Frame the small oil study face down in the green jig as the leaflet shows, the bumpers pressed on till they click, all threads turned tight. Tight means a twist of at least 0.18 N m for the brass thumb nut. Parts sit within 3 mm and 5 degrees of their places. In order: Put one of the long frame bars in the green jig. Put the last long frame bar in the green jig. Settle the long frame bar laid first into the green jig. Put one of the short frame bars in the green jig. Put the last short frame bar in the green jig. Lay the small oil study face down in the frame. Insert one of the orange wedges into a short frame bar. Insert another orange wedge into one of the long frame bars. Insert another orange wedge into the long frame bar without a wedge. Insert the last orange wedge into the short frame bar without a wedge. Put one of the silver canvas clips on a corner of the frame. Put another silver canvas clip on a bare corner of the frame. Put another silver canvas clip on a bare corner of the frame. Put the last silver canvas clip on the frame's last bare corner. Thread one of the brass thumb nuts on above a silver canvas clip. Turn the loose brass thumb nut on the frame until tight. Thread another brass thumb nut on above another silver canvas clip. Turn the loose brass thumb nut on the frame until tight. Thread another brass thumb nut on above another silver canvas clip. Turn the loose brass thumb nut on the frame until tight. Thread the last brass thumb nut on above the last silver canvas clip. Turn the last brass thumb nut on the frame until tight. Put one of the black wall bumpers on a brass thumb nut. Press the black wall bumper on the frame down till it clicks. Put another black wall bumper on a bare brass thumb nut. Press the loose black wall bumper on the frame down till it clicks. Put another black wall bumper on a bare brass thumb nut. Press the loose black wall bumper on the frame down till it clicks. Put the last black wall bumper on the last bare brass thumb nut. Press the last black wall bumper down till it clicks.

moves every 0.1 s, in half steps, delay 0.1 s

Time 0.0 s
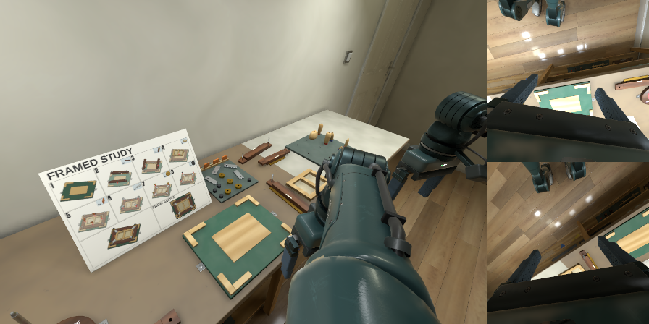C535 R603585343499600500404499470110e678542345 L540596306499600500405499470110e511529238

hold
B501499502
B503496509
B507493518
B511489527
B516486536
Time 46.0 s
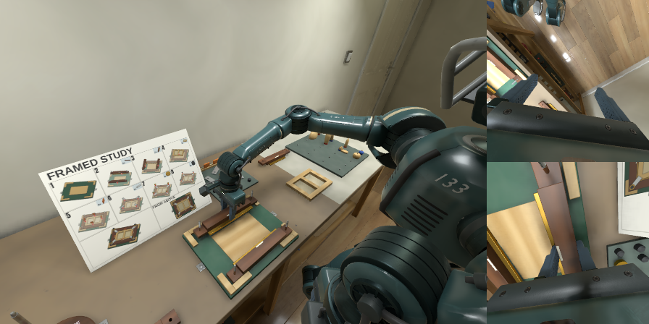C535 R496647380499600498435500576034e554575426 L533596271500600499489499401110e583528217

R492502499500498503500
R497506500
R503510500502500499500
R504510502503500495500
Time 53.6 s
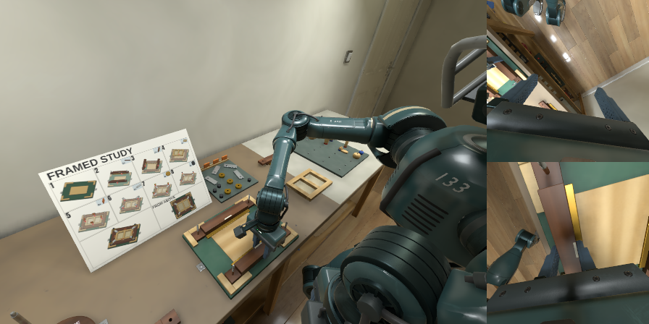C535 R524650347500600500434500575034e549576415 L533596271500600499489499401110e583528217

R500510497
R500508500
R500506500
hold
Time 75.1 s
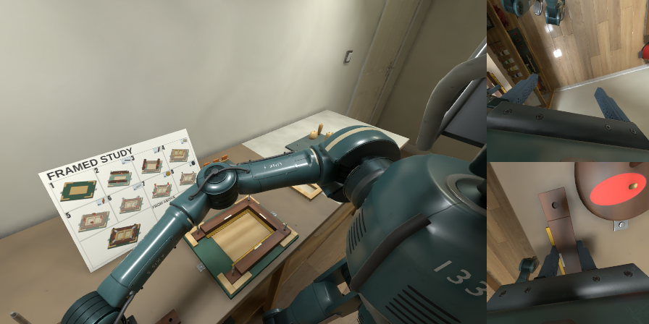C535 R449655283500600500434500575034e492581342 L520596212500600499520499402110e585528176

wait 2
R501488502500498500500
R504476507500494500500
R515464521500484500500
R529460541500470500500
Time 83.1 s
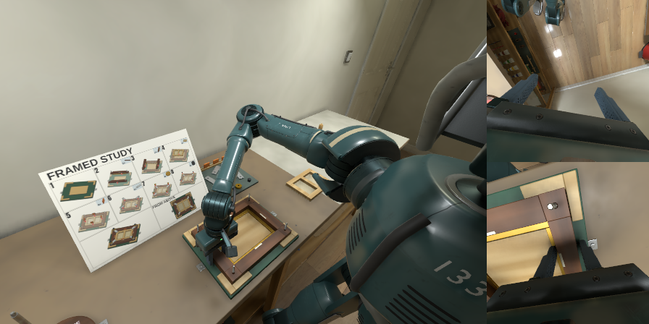C535 R491652342499600499425499434044e513571410 L520596212500600499520499402110e585528176

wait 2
R498492501501500502500
R498484501
R500472500
R500466500
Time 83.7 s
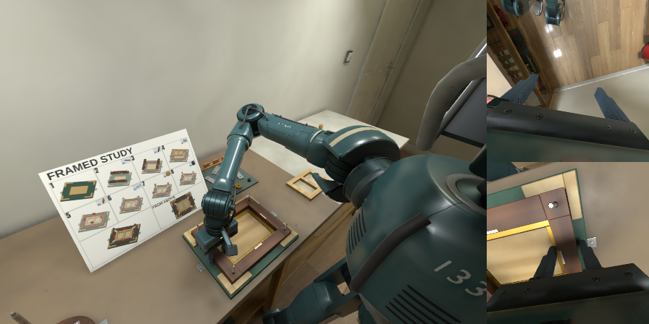C535 R490650342499600500425499434044e513570410 L520596212500600499520499402110e585528176

R500468500
R500478500
R500488500
hold
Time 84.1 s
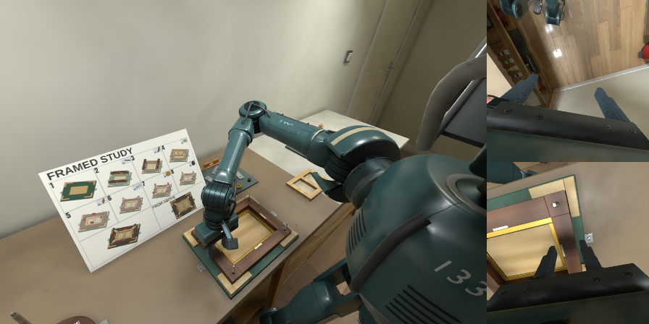C535 R491644342499600499425499434044e514568411 L520596212500600499520499402110e585528176

hold
hold
B497500497
B490500487
B479500472
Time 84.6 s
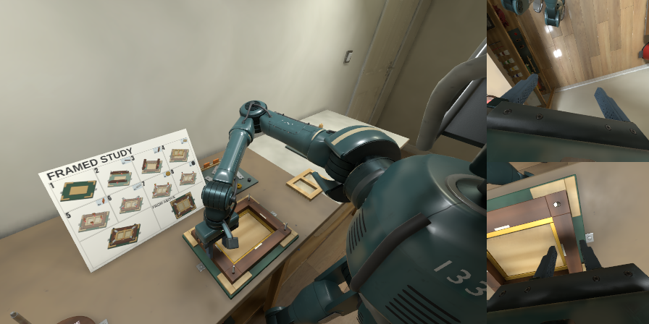C535 R491644343499600500424499435044e515568411 L520596212500600499520499402110e585528176

B468501456
B458501444
B451502435
B446502428
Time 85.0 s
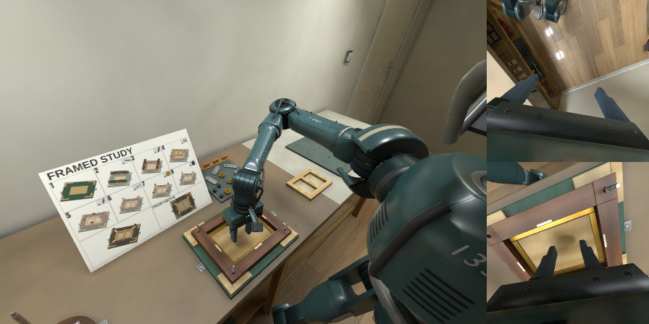C535 R512644358499600500416499445044e539568421 L523596225500600499507499400110e582528180

B444503424
B444503424
B446503427
B451502434
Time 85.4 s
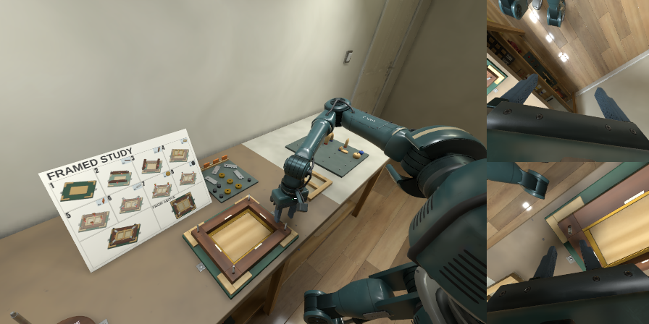C535 R554643378498600500406498467044e602568433 L533596246500600499482499402110e579528189

R499500498502500499500 B458501444
B467501455
B478501470
B490500485
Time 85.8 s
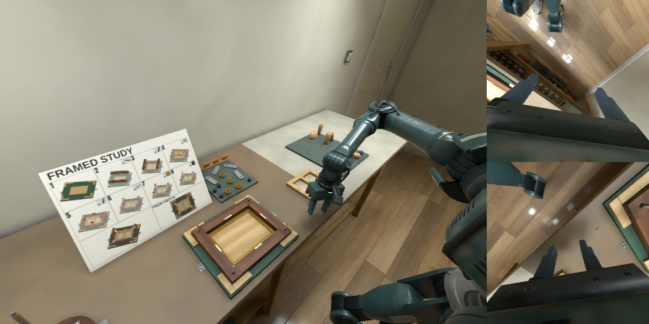C535 R579643384499600501402499480044e634568432 L541596257500600499469499405110e578528194

hold
hold
hold
hold
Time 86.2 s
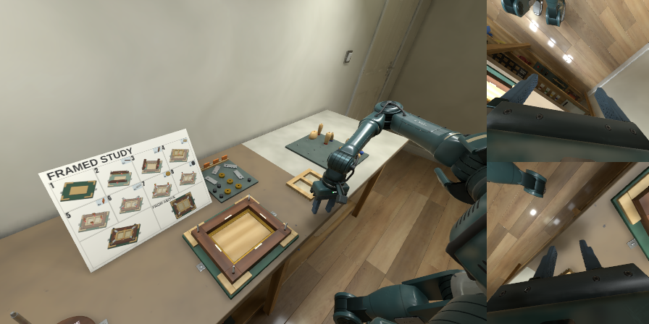C535 R580644385499600501402499481044e635568432 L540596257500600499468499405110e578528194

hold
hold
R502498522500494500500
R507494546500486500496
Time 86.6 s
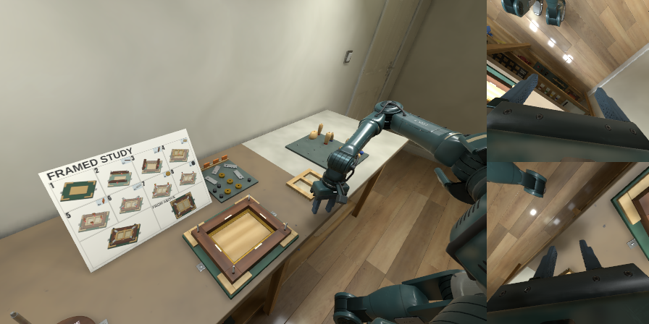C535 R580643385499600501402499480044e635568432 L540596257500600499468499405110e578528194

R512490578500476500500
R513488598499470498494
R515486609499468498500
R517486615502466499500
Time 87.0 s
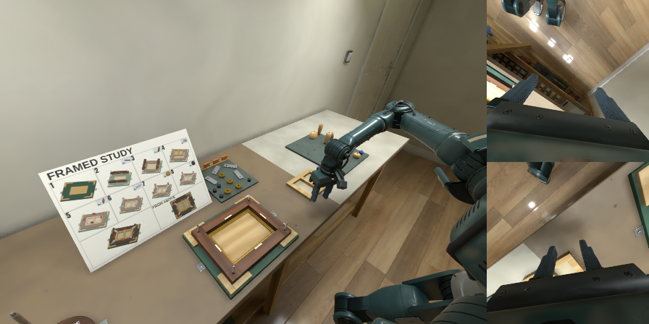C535 R583641405499600500408499461040e650568435 L540596257500600499468499405110e578528194

R516486611502466499500
R513488601500468500500
R512494584500472500500
R510498569502478499500
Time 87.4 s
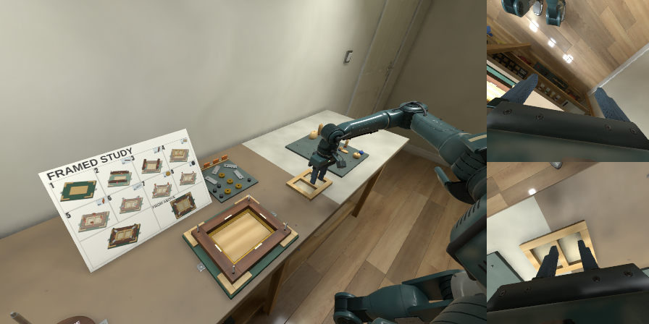C535 R586639426499600500419499441038e660568434 L540596257500600499468499405110e578528194

R507504549502484499500
R505508535502490499500
R504510520500494500500
R502510512500496500500
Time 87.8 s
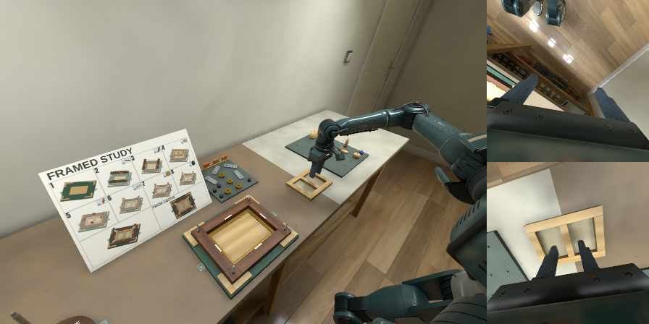C535 R587640434500600500424500435038e661569434 L540596257500600499468499405110e578528194

R500508503
R500506500
hold
R500502500
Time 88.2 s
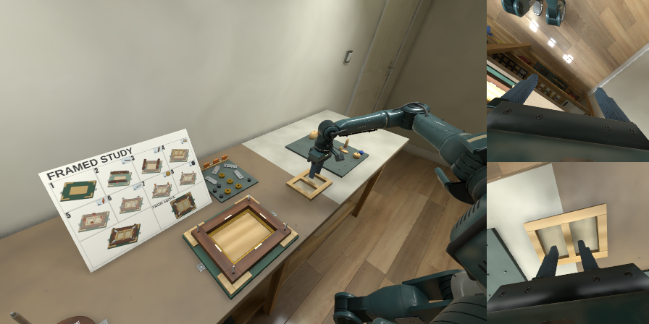C535 R587641435500600500425500434038e661569434 L540596257500600499468499405110e578528194

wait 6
R497500500
hold
hold
hold
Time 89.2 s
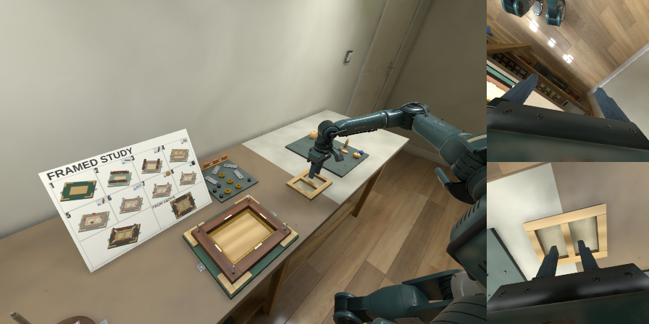C535 R587641435500600500425500434038e660569434 L540596257500600499468499405110e578528194

R498508504
R494518508
R492532509
R494542505e481500502
R497546503
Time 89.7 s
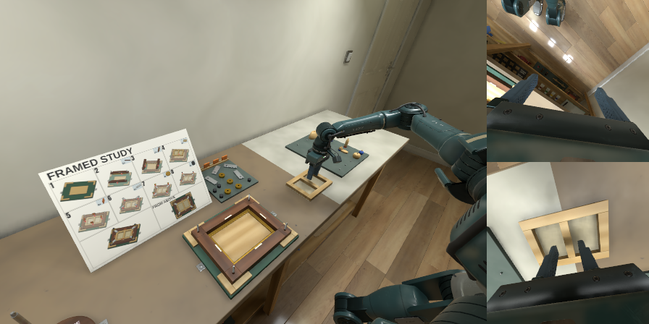C535 R586646436500600500425500434038e657569435 L540596257500600499468499405110e578528194

R498542501
R500532500
R500520500
R500510500
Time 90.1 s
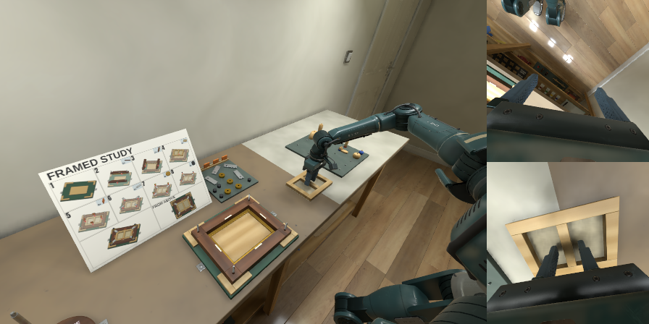C535 R585654436500600500425500434038e655570435 L540596257500600499468499405110e578528194

hold
hold
R500500500500500500469
hold
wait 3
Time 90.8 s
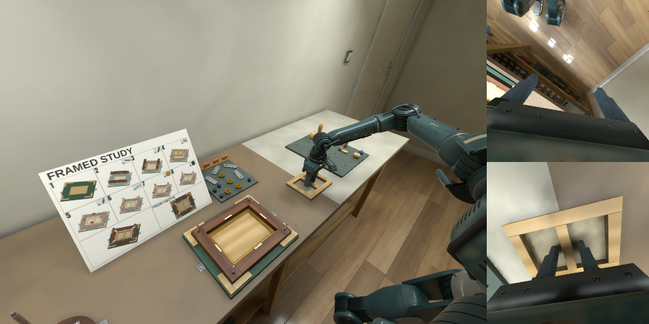C535 R585655436500600500425500434038e655570435 L540596257500600499468499405110e578528194

hold
hold
hold
hold
